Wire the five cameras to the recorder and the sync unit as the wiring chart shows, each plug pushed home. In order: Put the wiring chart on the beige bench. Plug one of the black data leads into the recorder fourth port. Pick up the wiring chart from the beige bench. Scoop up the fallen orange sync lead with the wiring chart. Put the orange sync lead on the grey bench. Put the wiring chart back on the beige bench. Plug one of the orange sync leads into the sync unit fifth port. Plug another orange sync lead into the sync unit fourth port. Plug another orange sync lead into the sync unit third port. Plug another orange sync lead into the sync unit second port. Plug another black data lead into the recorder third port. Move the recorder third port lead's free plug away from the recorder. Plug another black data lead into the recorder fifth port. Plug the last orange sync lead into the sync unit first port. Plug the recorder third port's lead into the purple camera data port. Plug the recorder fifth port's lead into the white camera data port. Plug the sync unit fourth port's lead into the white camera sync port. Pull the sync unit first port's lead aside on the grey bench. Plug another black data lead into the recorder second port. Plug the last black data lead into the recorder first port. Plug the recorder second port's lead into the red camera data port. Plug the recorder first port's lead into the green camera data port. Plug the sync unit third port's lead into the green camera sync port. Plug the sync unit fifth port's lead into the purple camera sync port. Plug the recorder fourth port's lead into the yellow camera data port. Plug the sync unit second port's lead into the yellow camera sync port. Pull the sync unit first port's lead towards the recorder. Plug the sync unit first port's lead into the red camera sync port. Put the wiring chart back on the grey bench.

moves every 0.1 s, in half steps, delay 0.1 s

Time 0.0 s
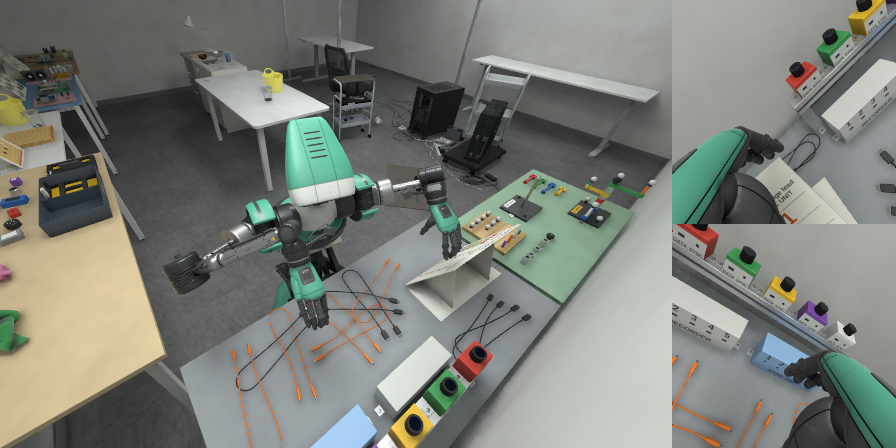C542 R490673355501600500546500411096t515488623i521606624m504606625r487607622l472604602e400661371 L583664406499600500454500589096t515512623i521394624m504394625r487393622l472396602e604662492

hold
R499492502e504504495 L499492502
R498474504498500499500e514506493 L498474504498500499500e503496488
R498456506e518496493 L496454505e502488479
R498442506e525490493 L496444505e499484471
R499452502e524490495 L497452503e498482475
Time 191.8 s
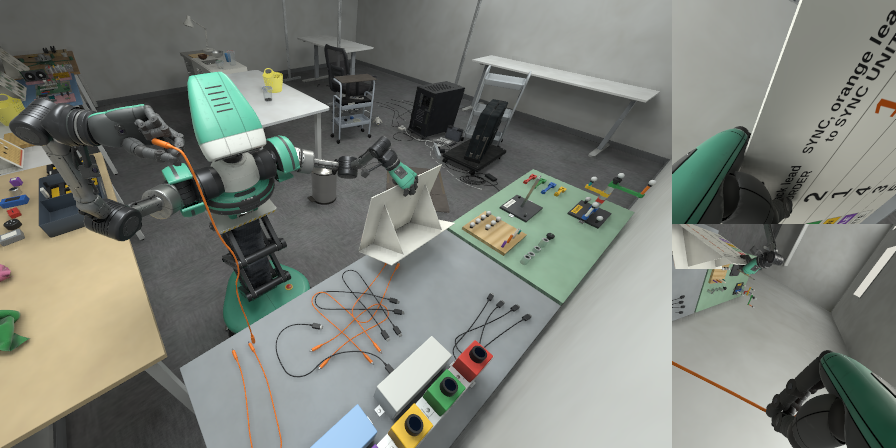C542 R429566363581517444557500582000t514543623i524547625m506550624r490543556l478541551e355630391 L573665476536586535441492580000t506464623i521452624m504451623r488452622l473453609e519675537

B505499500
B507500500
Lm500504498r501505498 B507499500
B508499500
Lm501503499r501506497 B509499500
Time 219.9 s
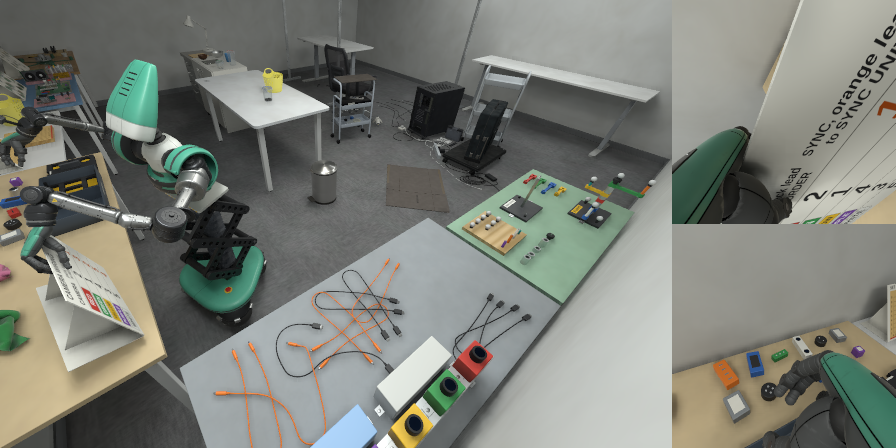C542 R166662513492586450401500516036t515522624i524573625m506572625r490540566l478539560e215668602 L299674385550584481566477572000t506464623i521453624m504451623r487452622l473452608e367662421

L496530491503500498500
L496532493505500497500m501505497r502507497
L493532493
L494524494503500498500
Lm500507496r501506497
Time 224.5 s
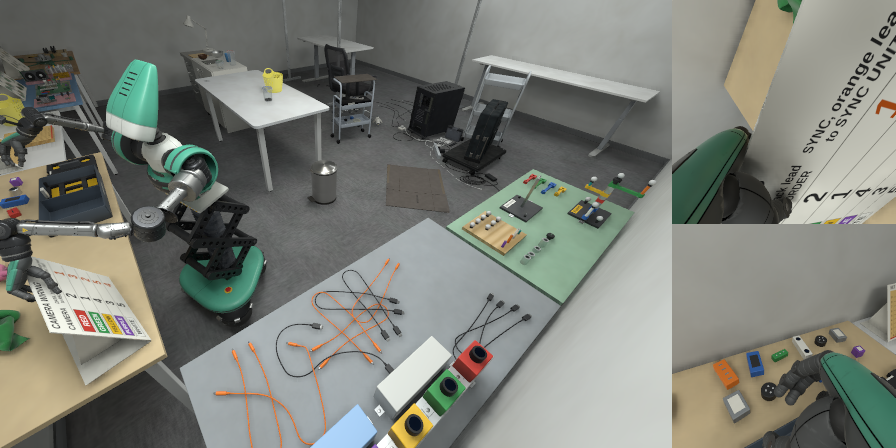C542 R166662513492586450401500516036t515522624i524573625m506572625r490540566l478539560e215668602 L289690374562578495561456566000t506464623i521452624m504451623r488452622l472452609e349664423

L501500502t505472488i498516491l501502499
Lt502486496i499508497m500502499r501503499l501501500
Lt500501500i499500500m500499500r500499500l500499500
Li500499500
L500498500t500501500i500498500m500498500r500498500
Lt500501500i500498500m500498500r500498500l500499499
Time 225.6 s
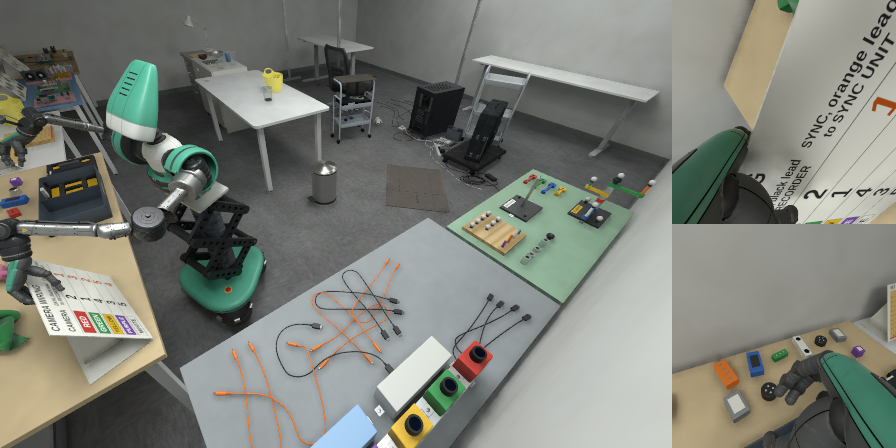C542 R166662513492586450401500516036t515522624i524573625m506572625r490540566l478539560e215668602 L289690374562579495561456566025t510476623i520436625m504437624r488436623l472430609e348664423

Lt503505501m500488501r500491499l500494500
Li500496500
hold
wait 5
L500496500
L499492498
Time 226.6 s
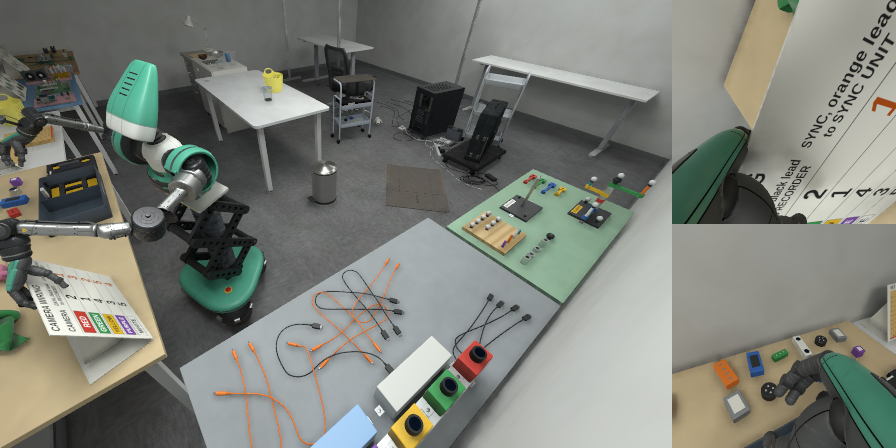C542 R166662513492586450401500516036t515522624i524573625m506572625r490540566l478539560e215668602 L289690374562579495561456566046t514484625i521422625m504423625r487423622l472420609e348664423

L496480493
L492470488
L487456485
L486446483499500498500
L482438481
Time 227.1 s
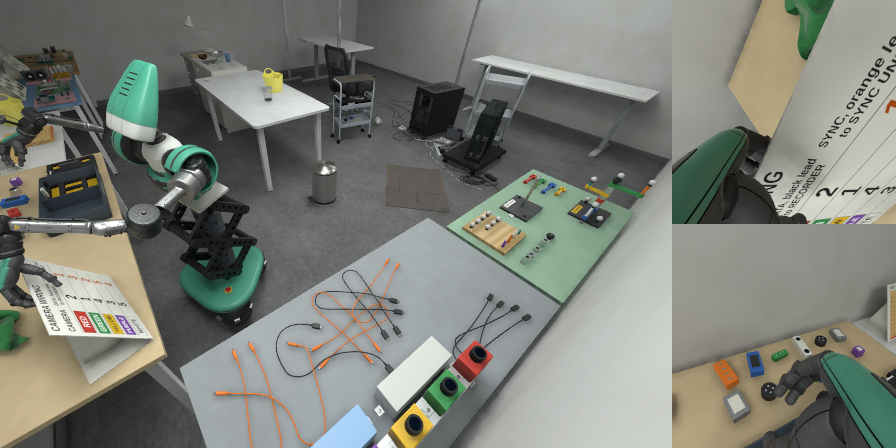C542 R166662513492586450401500516036t515522624i524573625m506572625r490540566l478539560e215668602 L288685372562579496561456566046t514484625i521422625m504423625r487423622l472420609e345660424

L483436478
L485428481
L490416485
L494432492
L498464497
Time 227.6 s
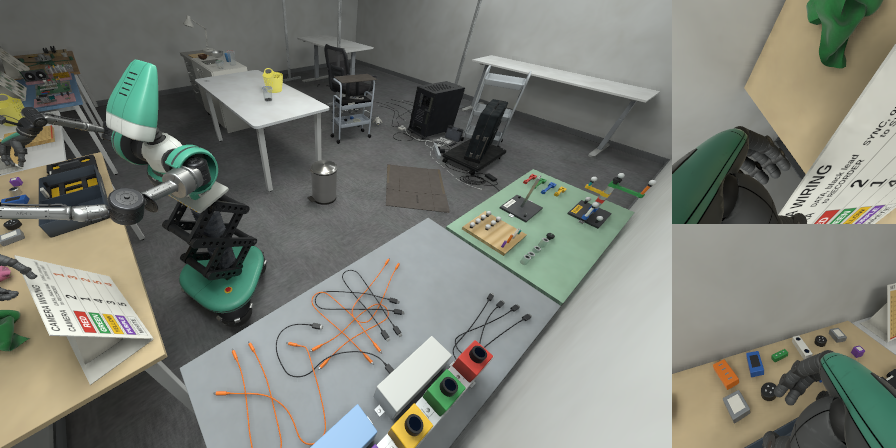C542 R166662513492586450401500516036t515522624i524573625m506572625r490540566l478539560e215668602 L284668367562578496561455565046t514484625i521422625m504423625r487423622l472420609e333647428

hold
hold
hold
hold
L506478513
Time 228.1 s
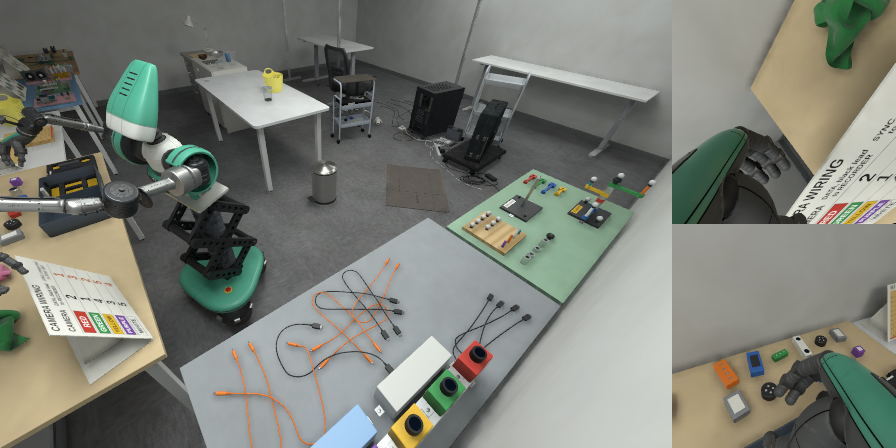C542 R166662513492586450401500516036t515522624i524573625m506572625r490540566l478539560e215668602 L284664367562578495561456565046t514484625i521422625m504423625r487423622l472420609e331644430

L516458528
L529448543
L540454555e562498477
L549464568e585478476
L553474578e603458484
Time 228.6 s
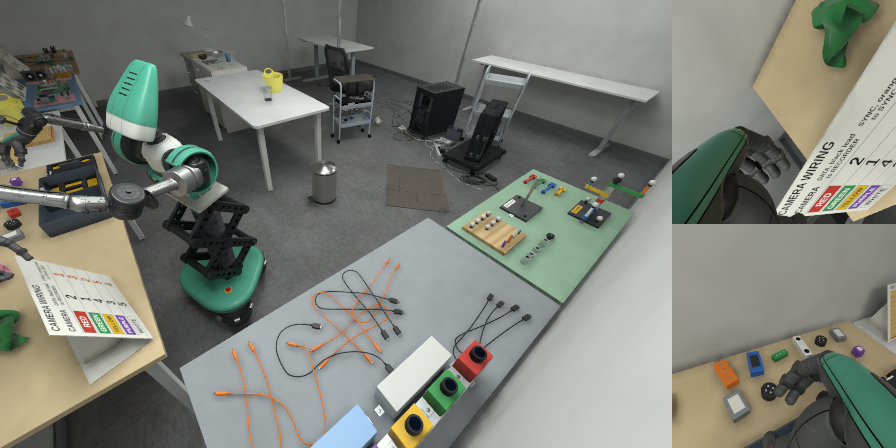C542 R166662513492586450401500516036t515522624i524573625m506572625r490540566l478539560e215668602 L288655374562578494562456566046t514484625i521422625m504423625r487423622l472420609e339644427

Re500500500 L555488578503498501500e601454492
L551492572e588460501
L534500547e552480501
hold
hold
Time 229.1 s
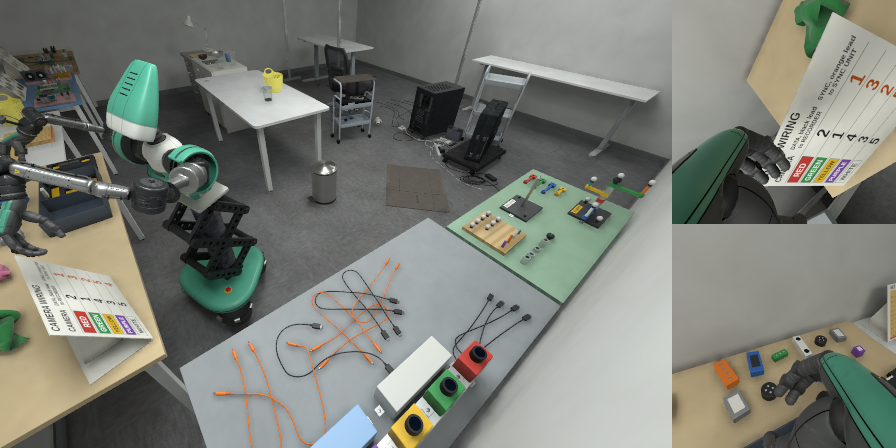C542 R166662513492586450401500516036t515522624i524573625m506572625r490540566l478539560e215668602 L300651391562578493562457566046t514484625i521422625m504423625r488423622l472420609e361635425

hold
hold
B500501502
B500503507
B501506515
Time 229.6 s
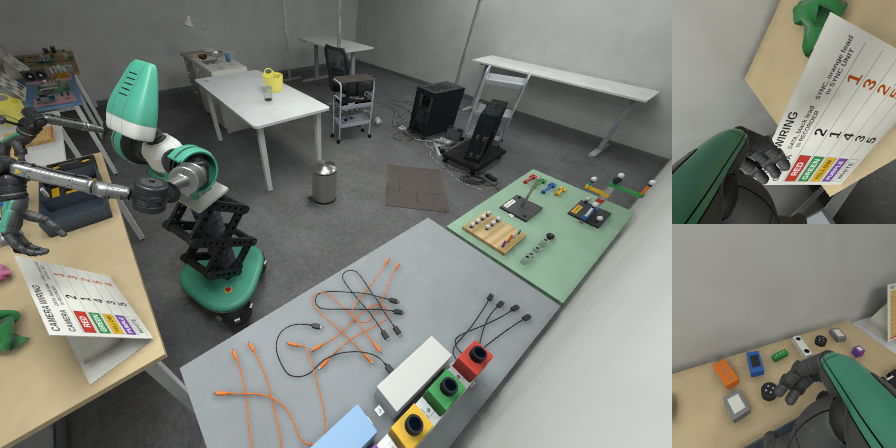C542 R166662513492586450401500516036t515522624i524573625m506572625r490540566l478539560e215668602 L300652391562578495561456566046t514484625i521422625m504423625r488423622l472420609e361635425

B502510524
B502514533
B502518542
B502521550
B502523557
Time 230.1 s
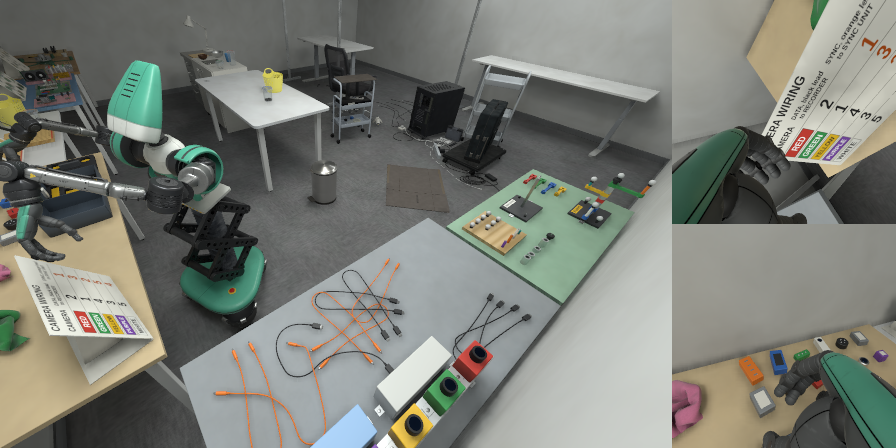C542 R173662495497586450400500507036t515522624i524573625m506572625r490540566l478539560e214668588 L318652386562578501555456571046t514484625i521422625m504423625r488423622l472420609e375635425

B502526563
B503529569
B503532575
B502533580
B502535584
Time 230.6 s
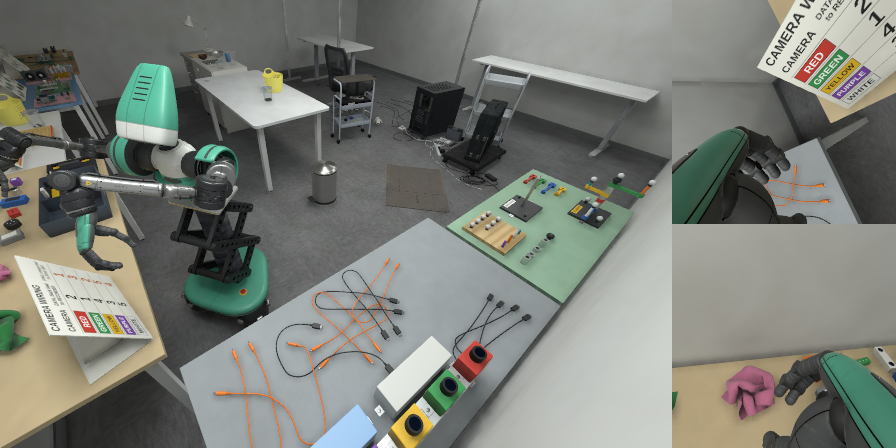C542 R197662454508586450401500484036t515522624i524573625m506572625r490540566l478539560e216668554 L362652380560578514538456582046t514484625i521422625m504423625r488423622l472420609e410635431

B503536587
B503537589
B502537590
B502538590
B503538590
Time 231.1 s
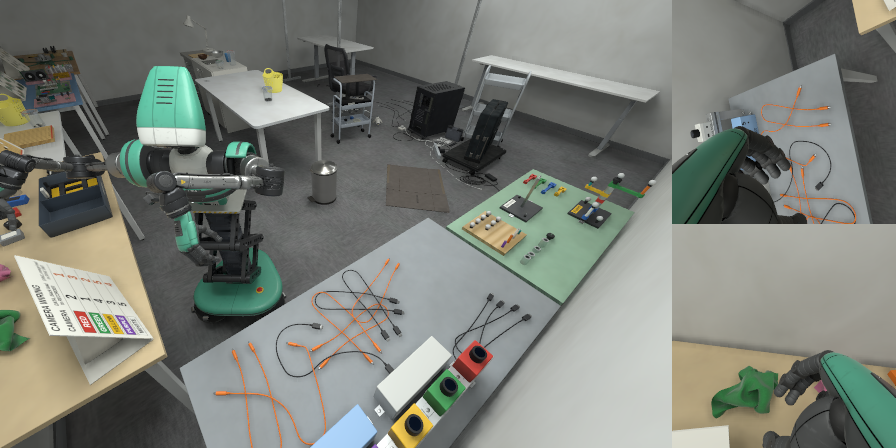C542 R243662409522586455410500456036t515522624i524573625m506572625r490540566l478539560e231668510 L423652388553578532512456589046t514484625i521422625m504423625r488423622l472420609e452635451

B503537589
B503536587
B502535583
B502533579
B502531574
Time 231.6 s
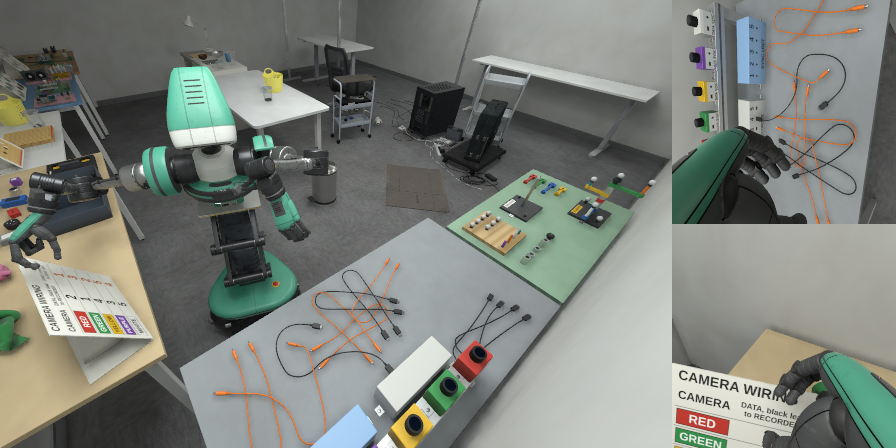C542 R300662380535586464428500431036t515522624i524573625m506572625r490540566l478539560e259668473 L478652414541578546484456588046t514484625i521422625m504423625r488423622l472420609e488635483

B503528569
B503526562
B502523556
B502520548
B502517541
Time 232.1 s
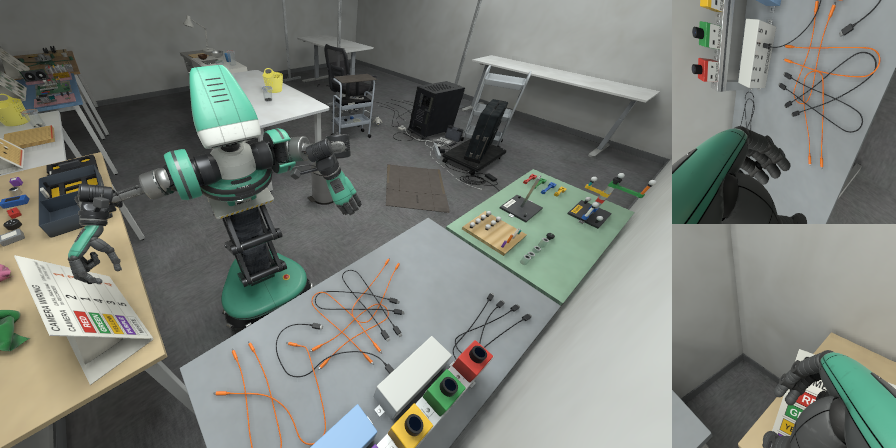C542 R349662370542586473446500416036t515522624i524573625m506572625r490540566l478539560e287668451 L514652445529578555464456582046t514484625i521422625m504423625r488423622l472420609e507635513

B502513532
B501510523
B501506514
hold
hold
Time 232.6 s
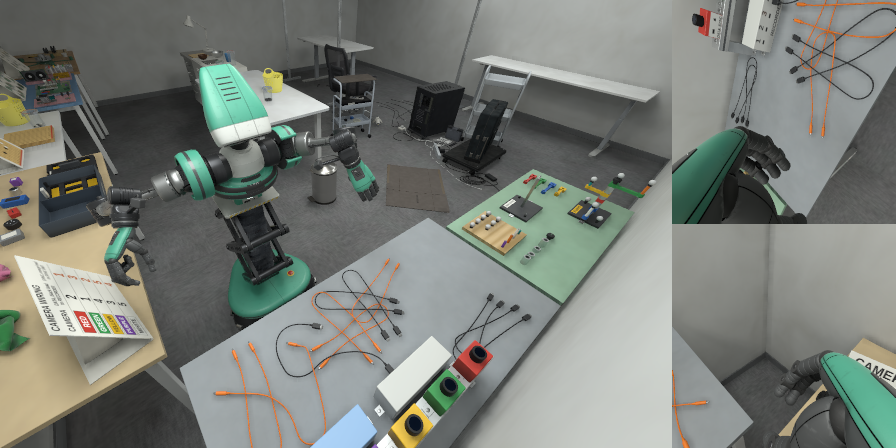C542 R371662370545586477455500411036t515522624i524573625m506572625r490540566l478539560e301668444 L527652461524579557456456578046t514484625i521422625m504423625r488423622l472420609e514635528

hold
hold
hold
hold
Rt500498500i500502500m500499500
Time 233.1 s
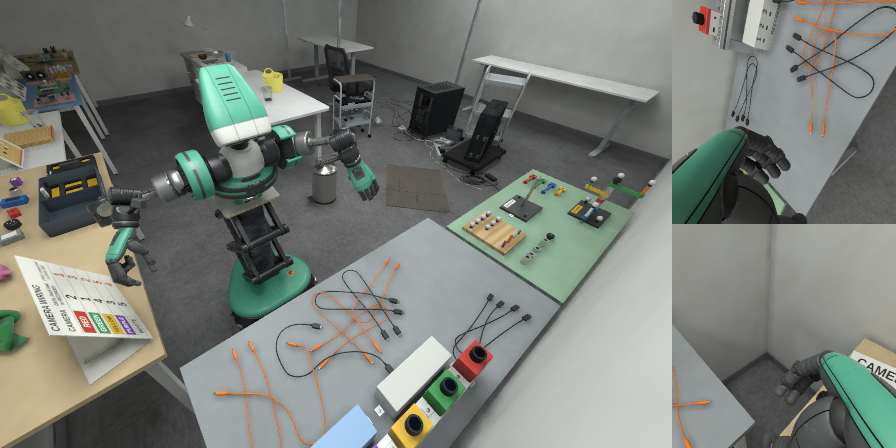C542 R371662370545586477455500411036t515522624i524573625m506572625r490540566l478539560e301668444 L527652461524578557456456578046t514484625i521422625m504423625r488423622l472420609e514635529

Rt500491502i499510502m499490494
Rt500479501i497521501m499475476
Rt500475500i495528499m500473462
Rt501476498i494519498m501484462
Rt500484497i494510498m501497476
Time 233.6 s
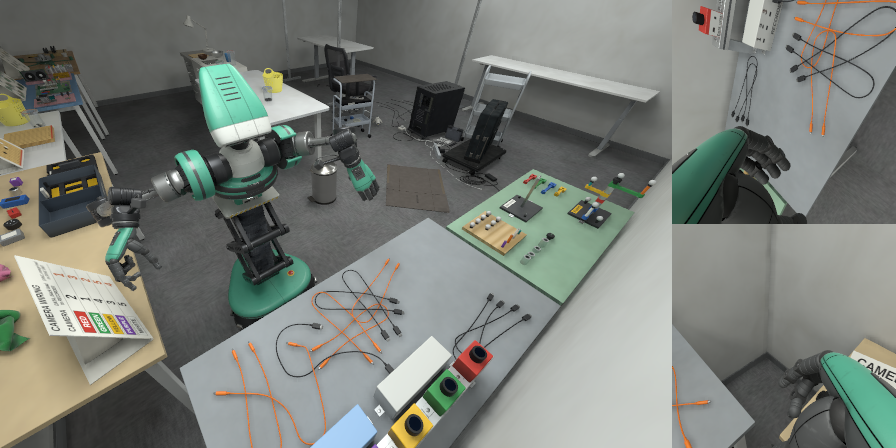C542 R371662370545586477455500411052t515503626i521593627m505548602r490540566l478539560e301668444 L527652461524578557456456578046t514484625i521422625m504423625r488423622l472420609e514635529

Ri496505498m501499489
Rm500499494
Rm500499496
Ri500501500m500500497 Lt500501500i500498501m500501499
Lt500507501i499491502m500513493r500506498l500503500
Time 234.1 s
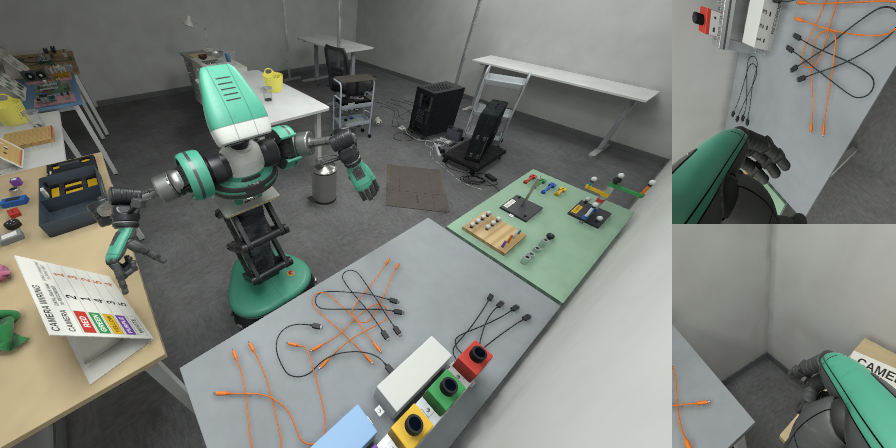C542 R371662370545586477455500411072t515488623i515606624m506543576r490540566l478539560e301668444 L527652461524578557456456578046t514484625i521422625m504423625r488423622l472420609e514635529

Lt501518501i497481501m501528476r501524485l503518497
Lt500524499i495479499m501529462r502534465l506535482
Lt501521497i496482496m501519460r502529452l506538461
Li498489497m500508476r501513461l502522459
Li498495498m501502488r501503479l501506472
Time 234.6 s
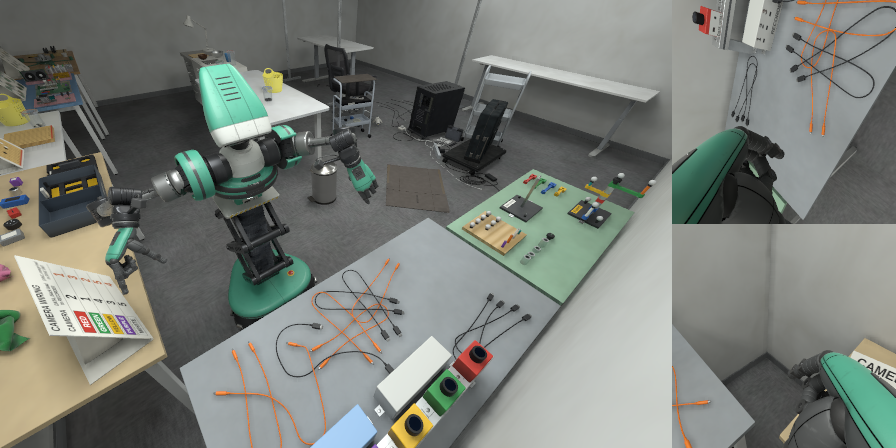C542 R371662370545586477455500411072t515487623i515606624m506544574r490540566l478539560e301668444 L527652461524578557456456578065t515507625i517400625m505454588r489457588l478455591e514635529

Lm500501495l501500490
Li499500500
L507504511498492506500r500500498l501500498
L518510529493482512500e510500529
L528516542489472517500e513492548
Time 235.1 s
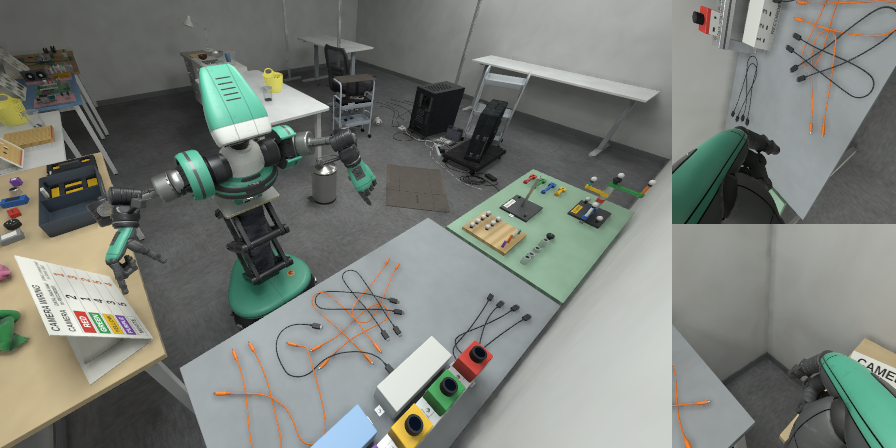C542 R371662370545586477455500411072t515487623i515606624m506544574r490540566l478539560e301668444 L528652462522579557455456578072t515512623i515394624m506457575r490460567l479462563e514635529

L529516544487468520500l500500498e511490557
L526518541484466520500e509490556
L525520540482466519500l500500498e512504556
L525520543480466515500e514516560
L526524544479468514500e514528562
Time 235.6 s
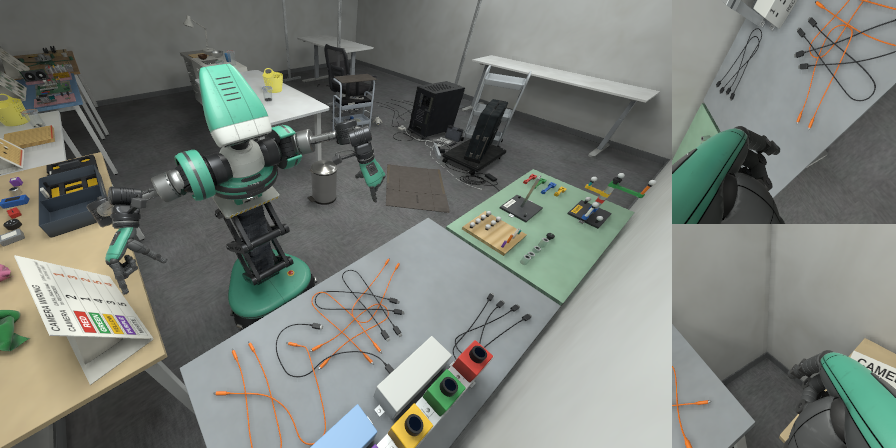C542 R371662370545586477455500411072t515487623i515606624m506544574r490540566l478539560e301668444 L533656471494587550442456569072t515512623i515394624m506457575r490460566l479461560e517634542

L527524547477466513500e511528570
L526526548476466511500
L526526548475464509500
L524530550475464506500
L524530550475464506500
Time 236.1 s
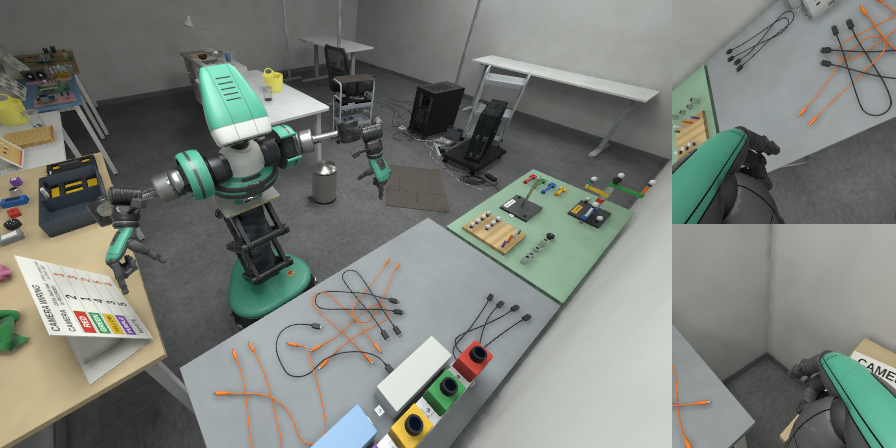C542 R371662370545586477455500411072t515487623i515606624m506544574r490540566l478539560e301668444 L539663482474593527428463558072t515512623i515394624m506457575r490460566l479461560e519641560

L524532550475464503500
L524532550474464500500
L523532551474462497500
L522530550472462496500
L520532549474462495500
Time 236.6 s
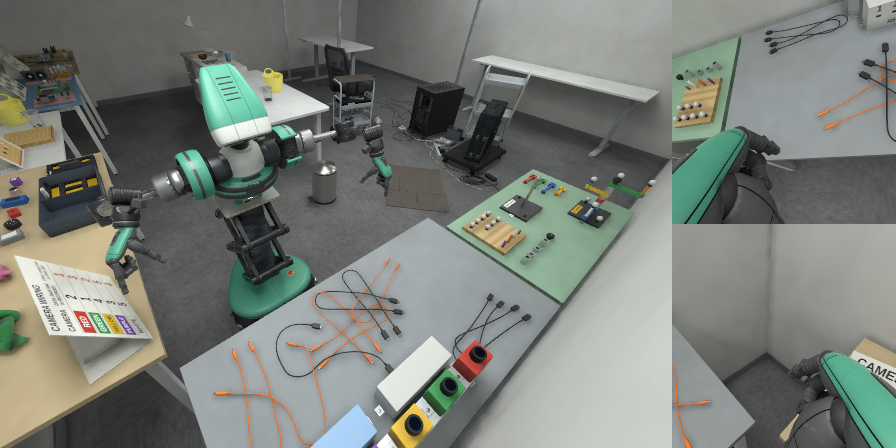C542 R371662370545586477455500411072t515487623i515606624m506544574r490540566l478539560e301668444 L545671493469595496412473539072t515512623i515394624m506457575r490460566l479461560e516650580

L520534549475460490500
L518536548476460489500
L517534546477460487500
L515534545478458485500
L515534542478458483500
